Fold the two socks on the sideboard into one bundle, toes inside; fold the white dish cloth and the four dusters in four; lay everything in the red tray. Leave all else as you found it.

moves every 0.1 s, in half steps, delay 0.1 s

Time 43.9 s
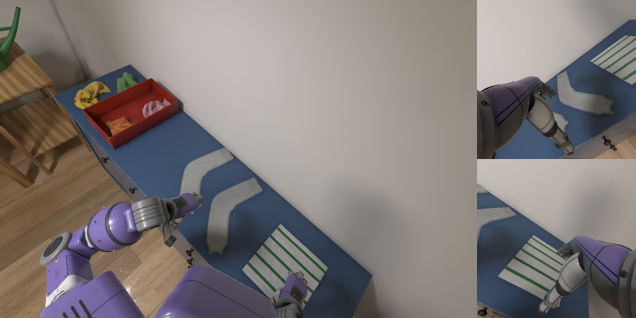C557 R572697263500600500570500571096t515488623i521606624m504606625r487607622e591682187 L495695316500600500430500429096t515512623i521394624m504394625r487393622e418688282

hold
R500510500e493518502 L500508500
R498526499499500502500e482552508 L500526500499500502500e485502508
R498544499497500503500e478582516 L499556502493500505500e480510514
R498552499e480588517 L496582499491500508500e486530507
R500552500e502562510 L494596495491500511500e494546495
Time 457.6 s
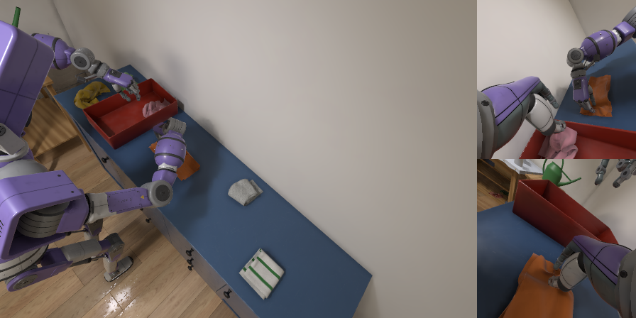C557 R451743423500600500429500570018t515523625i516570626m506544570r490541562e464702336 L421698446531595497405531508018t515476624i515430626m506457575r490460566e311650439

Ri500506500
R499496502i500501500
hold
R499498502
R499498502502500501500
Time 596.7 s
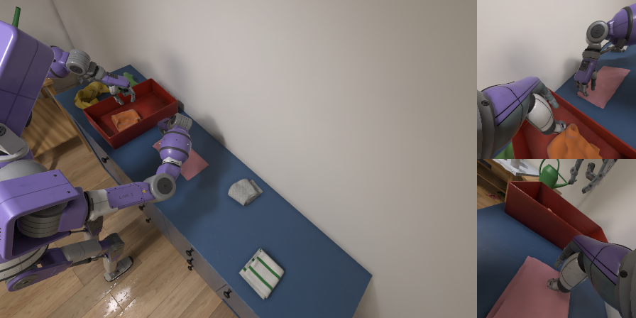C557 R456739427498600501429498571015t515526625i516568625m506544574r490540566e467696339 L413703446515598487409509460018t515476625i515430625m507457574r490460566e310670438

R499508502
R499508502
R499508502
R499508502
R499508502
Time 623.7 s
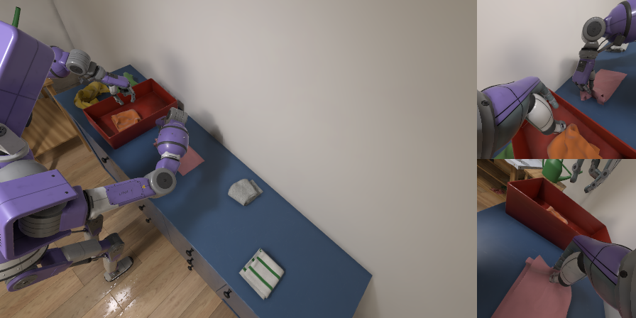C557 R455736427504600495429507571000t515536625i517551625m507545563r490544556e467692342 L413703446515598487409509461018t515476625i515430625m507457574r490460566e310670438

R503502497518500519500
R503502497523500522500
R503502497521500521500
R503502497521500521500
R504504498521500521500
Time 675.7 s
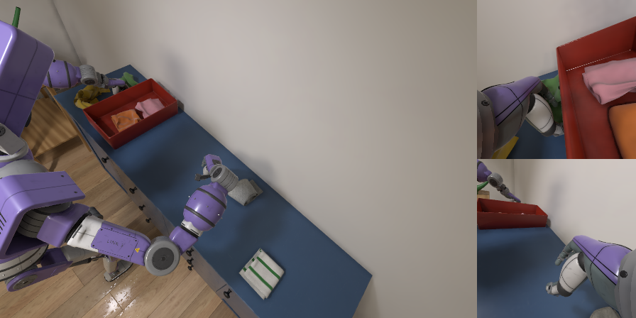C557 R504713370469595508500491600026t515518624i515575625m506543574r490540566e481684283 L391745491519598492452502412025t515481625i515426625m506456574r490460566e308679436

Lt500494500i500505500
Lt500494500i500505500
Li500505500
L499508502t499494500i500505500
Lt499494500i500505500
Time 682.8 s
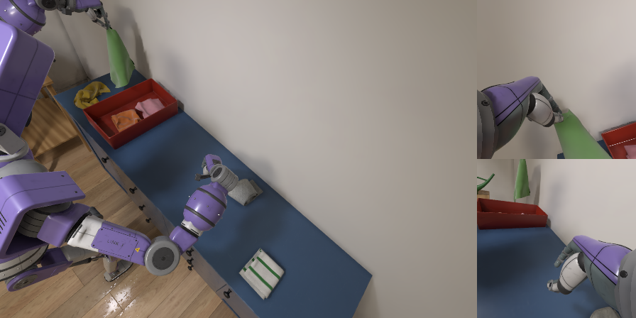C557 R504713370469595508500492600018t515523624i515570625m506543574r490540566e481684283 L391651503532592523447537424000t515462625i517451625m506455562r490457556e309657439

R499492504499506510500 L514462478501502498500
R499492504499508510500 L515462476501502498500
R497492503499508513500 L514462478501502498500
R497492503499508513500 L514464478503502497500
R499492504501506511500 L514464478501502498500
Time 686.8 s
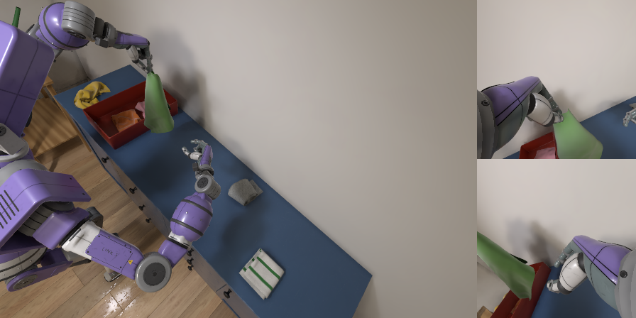C557 R489693386426531559562500578018t515523624i515570625m506543574r490540566e476689273 L452636421530595495433518428000t515461625i517450625m506455562r490457556e365637437

R497498503502502501500 L507500492
hold
L500500500
hold
hold
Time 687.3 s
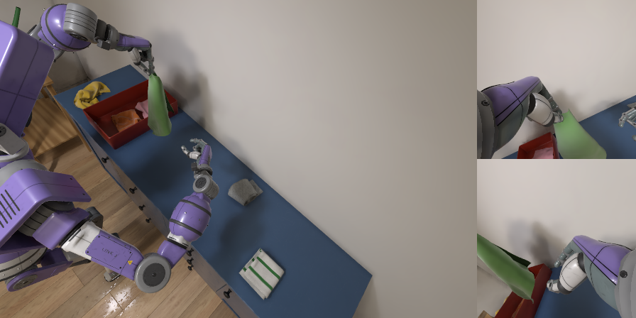C557 R488692387426530561564500577018t515523624i515570625m506543574r490540566e475689272 L454636420530595495433518428000t515461625i517450625m506455562r490457556e367636436

R497498503502500501500 L504500495
R495496503 L509502489
R493496505500502503500 L512502489
R496498505502502504500 L511500491
R497498503 L505500494
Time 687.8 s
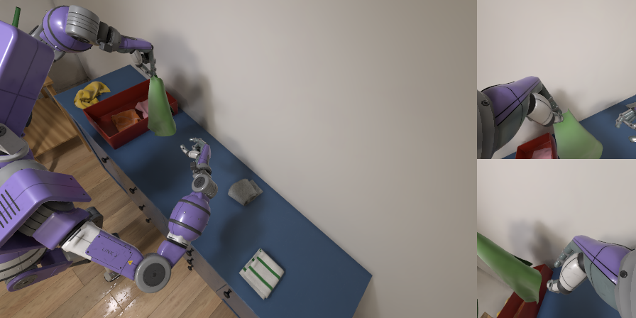C557 R487691387426528562564501577018t515523624i515570625m506543574r490540566e475690272 L456637418530595495433518428000t515461625i517450625m506455562r490457556e369636435

R499500502
hold
hold
hold
hold
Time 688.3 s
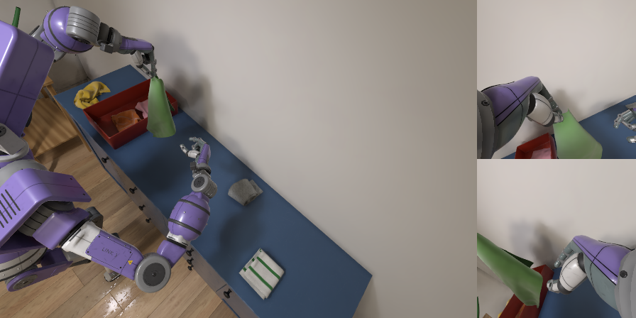C557 R487691388426527562564500577018t515523624i515570625m506543574r490540566e475690273 L456637417530595495433518428000t515461625i517450625m506455562r490457556e370636435

hold
hold
hold
hold
hold
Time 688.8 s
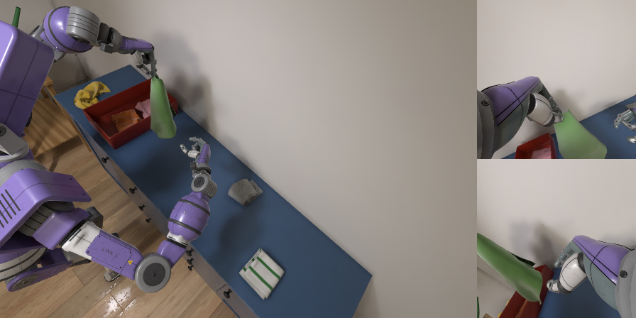C557 R487691388426527562564500577018t515523624i515570625m506543574r490540566e475690273 L456637418530595495433518428000t515461625i517450625m506455562r490457556e370636435

hold
hold
hold
hold
hold
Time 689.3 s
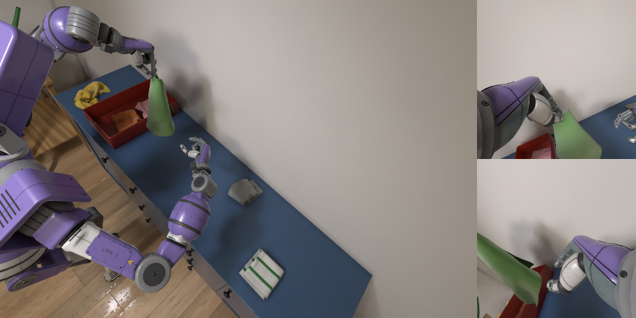C557 R487691388426527562564500577018t515523624i515570625m506543574r490540566e475690273 L456637418530595495433518428000t515461625i517450625m506455562r490457556e370636435

hold
hold
hold
hold
hold
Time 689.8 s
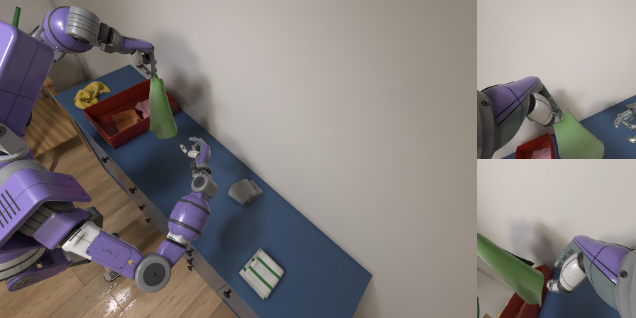C557 R487691388426527562564500577018t515523624i515570625m506543574r490540566e475690273 L456637418530595495433518428000t515461625i517450625m506455562r490457556e370636435

hold
hold
hold
hold
hold
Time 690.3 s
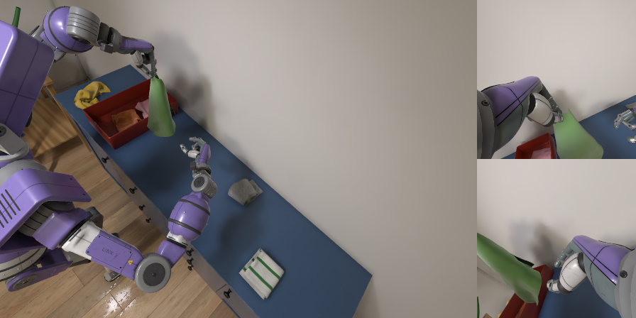C557 R487691388426527562564500577018t515523624i515570625m506543574r490540566e475690273 L456637418530595495433518428000t515461625i517450625m506455562r490457556e370636435

hold
hold
hold
hold
hold
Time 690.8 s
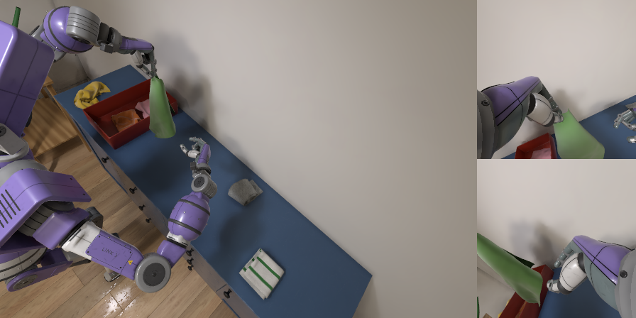C557 R487691388426527562564500577018t515523624i515570625m506543574r490540566e475690273 L456637418530595495433518428000t515461625i517450625m506455562r490457556e370636435

hold
R496500502 L502500501500514500500
R492500503500502500500 L502498501501528498500e481514513
R490500505 L500500503500534497500
R490498505500502500500 L499498504498534499500
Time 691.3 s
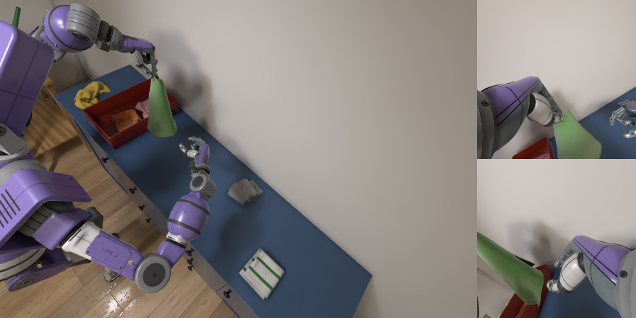C557 R486691388427527562565500576018t515523624i515570625m506543574r490540566e475690272 L456637418530595491422519440000t515461625i517450625m506455562r490457556e367638436

R489500504500502500500 L500500503498534499500
R492500503502502501500 L502500501500536500500
R492500503502502501500 L502500501500534500500
R490498505 L502498501498534499500
R490498505500502500500 L500500503498534499500
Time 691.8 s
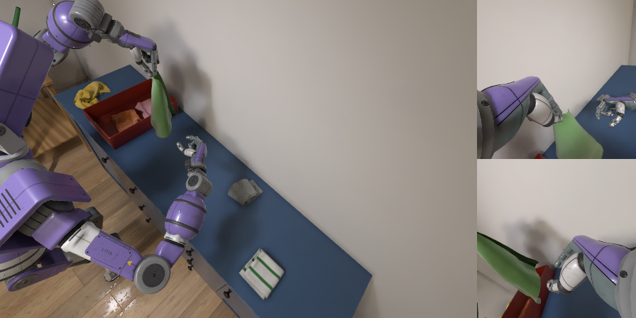C557 R483691389428526564566500575018t515523624i515570625m506543574r490540566e475689271 L456636418526595481407519468000t514461625i517450625m506455562r490457556e366643438

R492498503 L500500503501536498500
R492500503500502500500 L502500501501534498500t504476490
R492500503502502501500 L502500501498534499500
R490500505502502501500 L502500501498534499500
R490500505 L502498501500534500500
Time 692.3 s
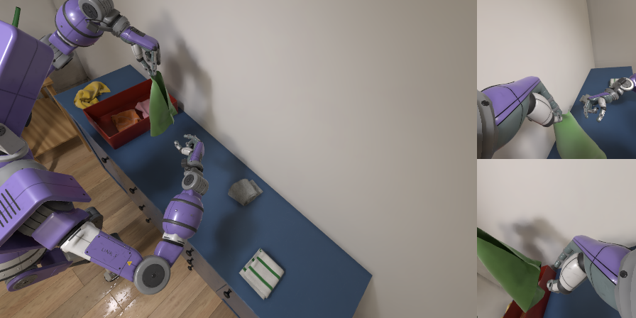C557 R481691390429526565567500574018t515523624i515570625m506543574r490540566e475689271 L456636418520595474402520496000t513460624i517450625m506455562r490457556e368646438

R490498502500502500500 L502500501500534500500
R492498503500504500500 L502500501500534500500
R490500505 L502500501500534500500
R489500504 L503498500501534498500
R492498503503502500500 L503500500501534498500
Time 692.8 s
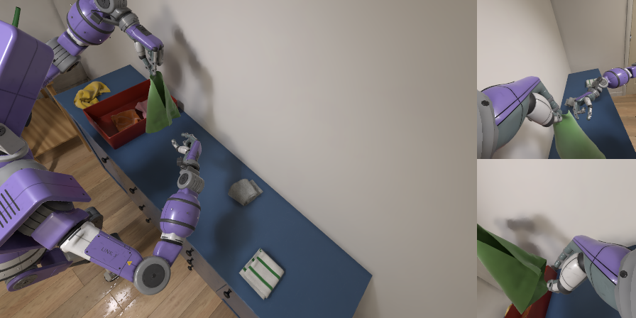C557 R478691392430525567569500572018t515523624i515570625m506543574r490540566e475688270 L456636418511594469406521528000t513460624i517450625m506455562r490457556e375646435

R492498503 L502500501500534500500
R492500503500502500500 L502498501500532500500
R492500503 L502498501500530500500
L501500498500520500500
hold
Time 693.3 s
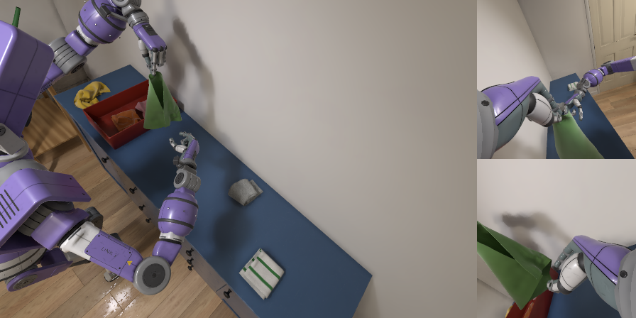C557 R476690393431525568570500571018t515523624i515570625m506543574r490540566e475687270 L456636418502594467419521555000t512460624i517451625m506455562r490457556e384640427

hold
hold
hold
hold
hold
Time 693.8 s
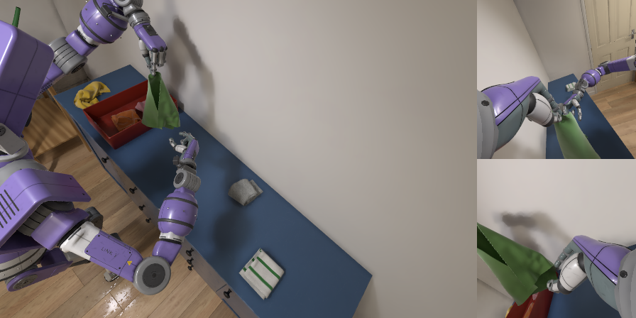C557 R476690393431525568570500571018t515523624i515570625m506543574r490540566e475687270 L456636418502594467420521556000t512460624i517451625m506455562r490457556e384640427

hold
hold
hold
hold
hold
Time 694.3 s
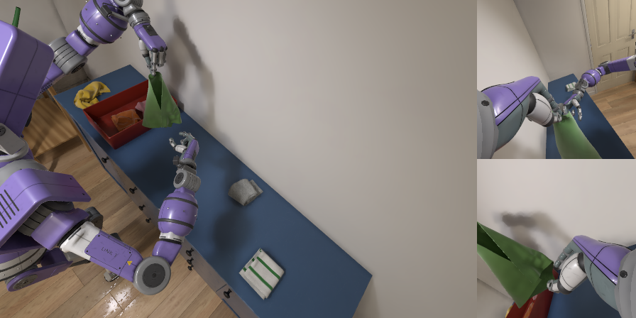C557 R476690393431525568570500571018t515523624i515570625m506543574r490540566e475687270 L456636418502594467420521555000t512460624i517451625m506455562r490457556e384640427

hold
hold
hold
hold
hold
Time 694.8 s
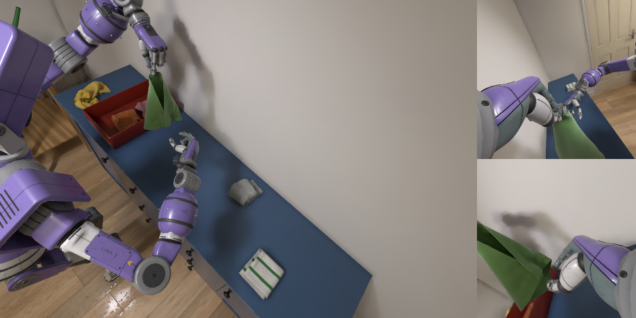C557 R476690393431525568570500571018t515523624i515570625m506543574r490540566e475687270 L456636418502594467420521555000t512460624i517451625m506455562r490457556e384640427

hold
hold
hold
hold
hold
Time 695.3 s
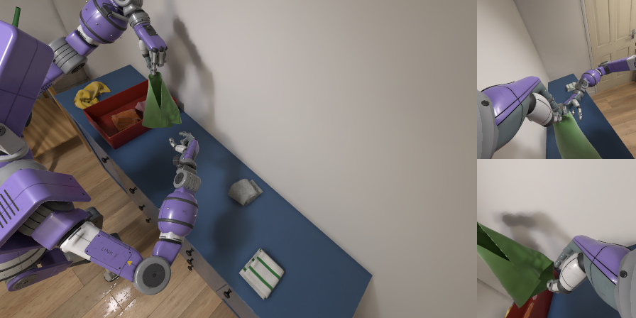C557 R476690393431525568570500571018t515523624i515570625m506543574r490540566e475687270 L456636418502594467420521555000t512460624i517451625m506455562r490457556e384640427

hold
hold
hold
hold
hold
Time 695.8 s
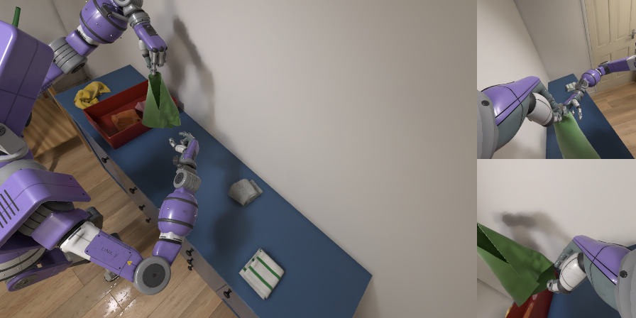C557 R476690393431525568570500571018t515523624i515570625m506543574r490540566e475687270 L456636418502594467420521555000t512460624i517451625m506455562r490457556e384640427

hold
hold
hold
hold
hold
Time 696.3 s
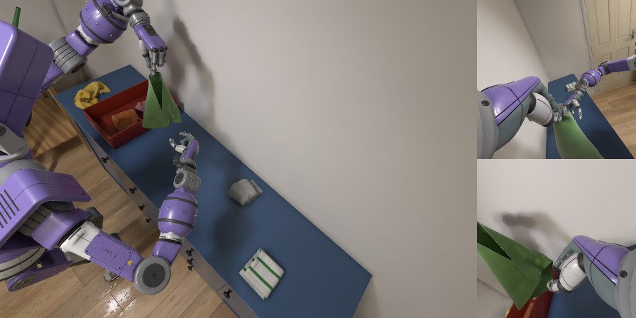C557 R476690393431525568570500571018t515523624i515570625m506543574r490540566e475687270 L456636418502594467420521555000t512460624i517451625m506455562r490457556e384640427

hold
hold
hold
hold
hold
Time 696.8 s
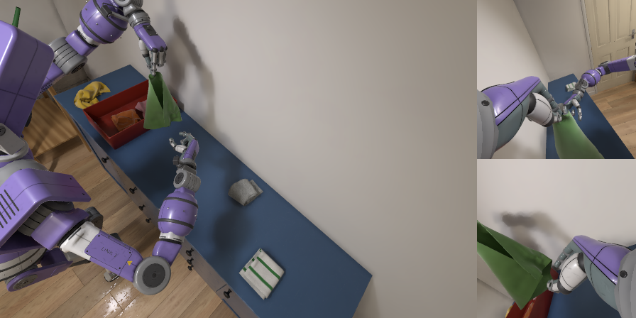C557 R476690393431525568570500571018t515523624i515570625m506543574r490540566e475687270 L456636418502594467420521555000t512460624i517451625m506455562r490457556e384640427

hold
hold
hold
hold
hold
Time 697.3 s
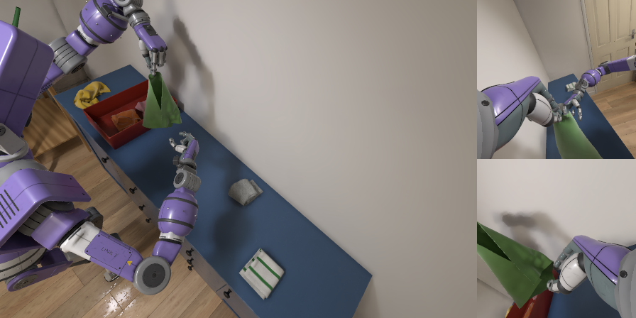C557 R476690393431525568570500571018t515523624i515570625m506543574r490540566e475687270 L456636418502594467420521555000t512460624i517451625m506455562r490457556e384640427

hold
hold
hold
hold
hold
R502498501502502501500t500503500i500497500 L499500502500486500500
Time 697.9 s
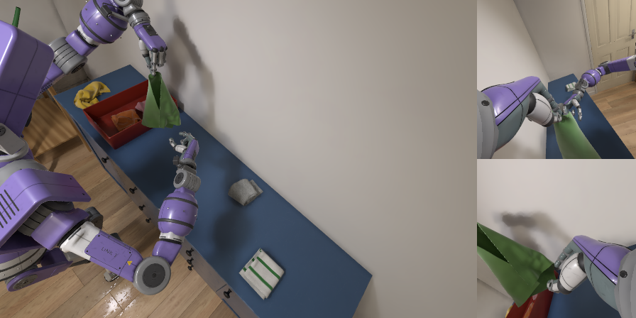C557 R476690393431525568570500571018t515523624i515570625m506543574r490540566e475687270 L456636418502594467420521555000t512460624i517451625m506455562r490457556e384640427

R503496503t501508499i501493499m500500499r500500499 L497500500500470500500e461522533
R503496505t500503500i500497500m500500501r500499500e505496504 L493500499500464500500
R505496504t500499500i500501500m500500501r500500501 L493500496500464500500
R506496502502500501500r500500501 L495500496500464500500
R506498502 L497502497500466500500
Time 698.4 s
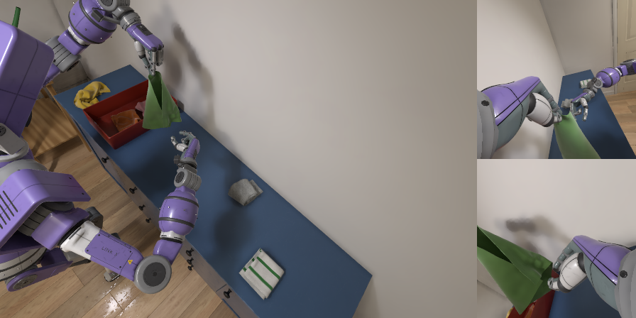C557 R477689394431524569571500571014t515526624i516568625m506543575r490540566e476687271 L456636418512595470406521528000t512460624i517451625m506455562r490457556e374645435

R505496504 L497500497498466499500
R505496504 L497500497498464499500
R505496504502500501500 L497500497500464500500
R505496504 L497498497500464500500
R505496504 L497498497500464500500
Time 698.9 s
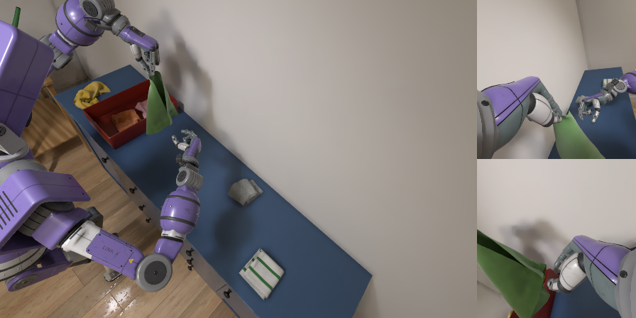C557 R479688395431522569571500571015t515525624i516568625m506543575r490540566e476687272 L455636417521594474402521499000t512461624i517451625m506455562r490457556e368646438

R505496504 L497500497500464500500
R505496504502500501500 L495500496500466500500
R506496502 L495500496500466500500
R506496502 L497500497500464500500
R505496504 L498498496500466500500e495476496
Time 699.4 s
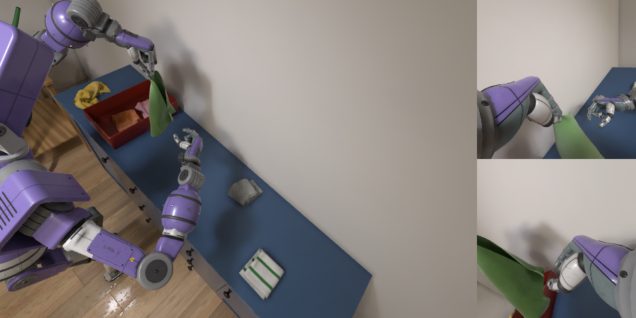C557 R480687396431521569570499571015t515525624i516568625m506543575r490540566e476688274 L455636417529594483409521464000t512460624i517451625m506455562r490457556e364643439

L500500497500478500500
hold
hold
hold
hold
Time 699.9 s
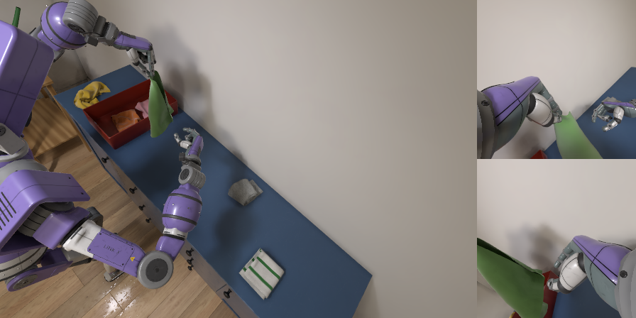C557 R480687396431522569571500571015t515525624i516568625m506543575r490540566e477688274 L455636416530594486413521455000t512460624i517451625m506455562r490457556e363641439

hold
hold
hold
hold
hold
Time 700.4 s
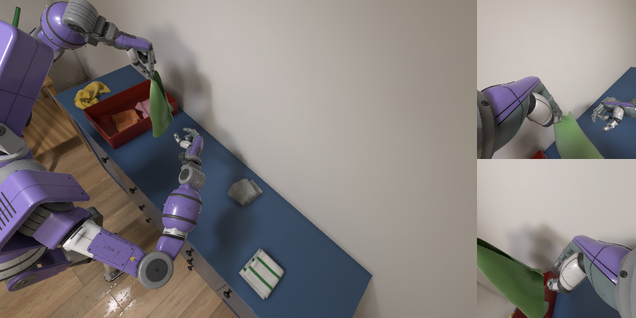C557 R480687396431522569571499571015t515525624i516568625m506543575r490540566e477688274 L455636416530594486413521455000t512460624i517451625m506455562r490457556e363641439

hold
hold
hold
hold
hold
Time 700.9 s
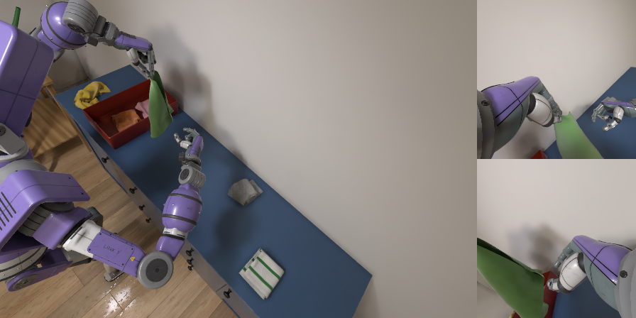C557 R480687396431522569571499571015t515525624i516568625m506543575r490540566e477688274 L455636416530594486413521455000t512460624i517451625m506455562r490457556e363641439

hold
hold
hold
hold
hold
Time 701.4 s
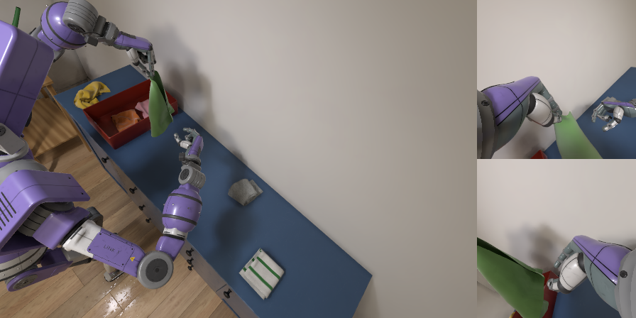C557 R480687396431522569571499571015t515525624i516568625m506543575r490540566e477688274 L455636416530594486413521455000t512460624i517451625m506455562r490457556e363641439

hold
hold
hold
hold
hold
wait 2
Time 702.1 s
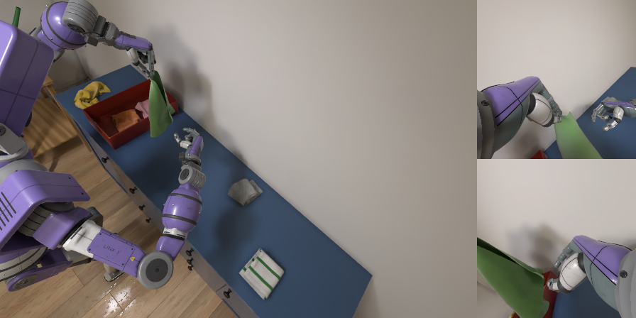C557 R480687396431522569571499571015t515525624i516568625m506543575r490540566e477688274 L455636416530594486413521455000t512460624i517451625m506455562r490457556e363641439

hold
hold
hold
hold
hold
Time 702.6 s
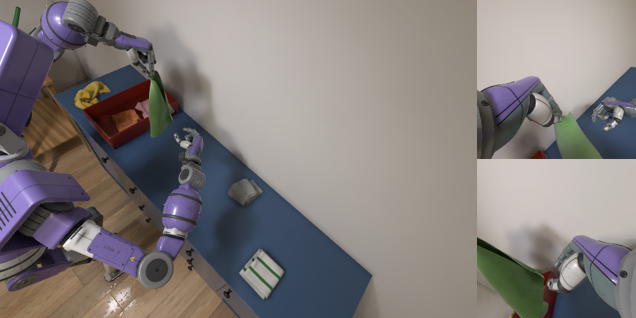C557 R480687396431522569571499571015t515525624i516568625m506543575r490540566e477688274 L455636416530594486413521455000t512460624i517451625m506455562r490457556e363641439

hold
hold
hold
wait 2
R493502508500508500500t500503500i499497500
R488502514499516502500t500504499i500497499m500500499r500500499
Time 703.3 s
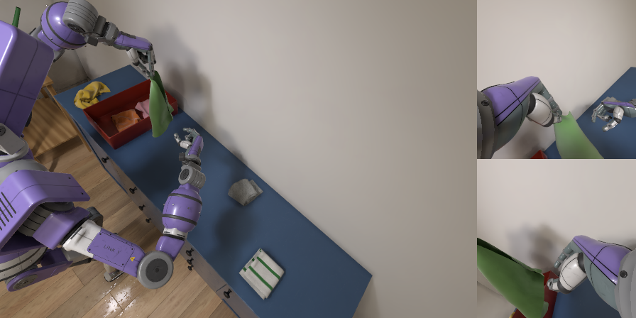C557 R480687396431522569571499571015t515525624i516568625m506543575r490540566e477688274 L455636416530594486413521455000t512460624i517451625m506455562r490457556e363641439

R485500514500518500500t501512497i501489497m500500497r500500497
R482500511500516500500t500502500i500498500m500501500r500500499
R480500511500514500500t501507499i501493499m500500499r500500499
R483498514500516500500t499494502i499505502
R484500515502520501500t499496501i499503501m500500501r500500501
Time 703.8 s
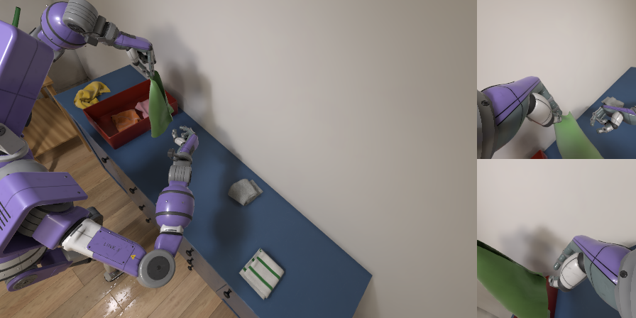C557 R476687400442522579581500559003t516534623i516560624m506544573r490540565e477687274 L455636416530594486413521455000t512460624i517451625m506455562r490457556e363641439

R486500517502522501500t499495501i499505501
R484500515500522500500
R483500517501522498500r500500501
R484500515501518498500
R492500509500510500500
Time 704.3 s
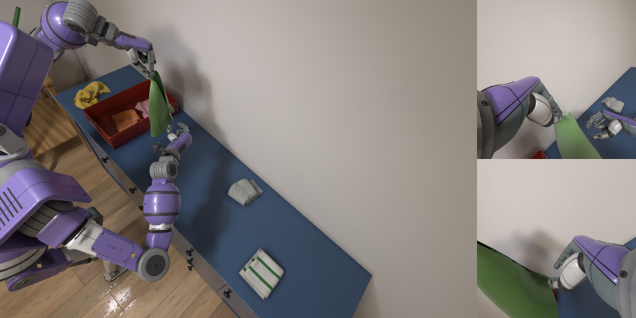C557 R473687404457521588590500544010t515529624i515565625m506544574r490540566e470703281 L455636416530594486413521455000t512460624i517451625m506455562r490457556e363641438

hold
hold
R498500499
hold
hold
R498500506t500501500i500499500
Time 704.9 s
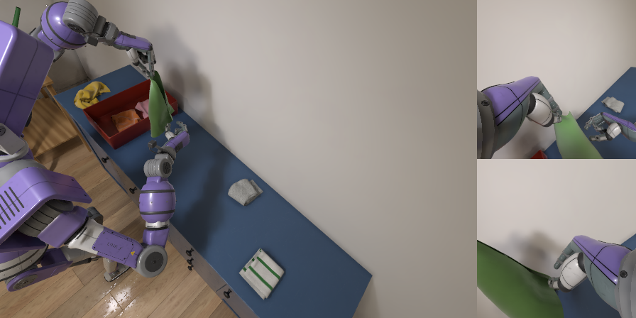C557 R472687405461521590592500540011t515529624i515565625m506544574r490540566e468707283 L455636416530594486413521455000t512460624i517451625m506455562r490457556e363641438

R495502509500502500500t500503500i500497500
R494502510t501510498i501491498m500500498r500500498
R494502510t500502500i500498500m500499500r500501500
R496502510500502500500t500499500i500501500m500500501r500500501
R495502512m500500501r500500501
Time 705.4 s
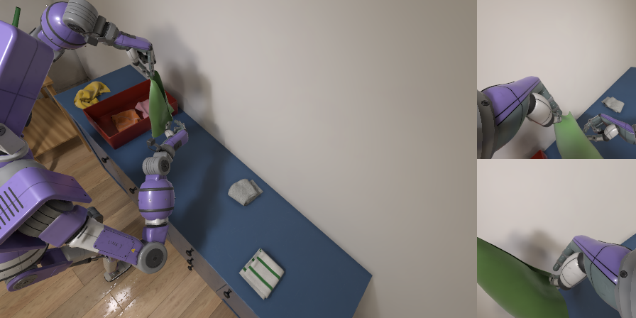C557 R470688408463521590592500538004t515533624i516561625m506543574r490541566e467710287 L455636416530594486413521455000t512460624i517451625m506455562r490457556e363641439

R494502513500502500500
R495502515
R495502515500502500500
R494502513
R494502513
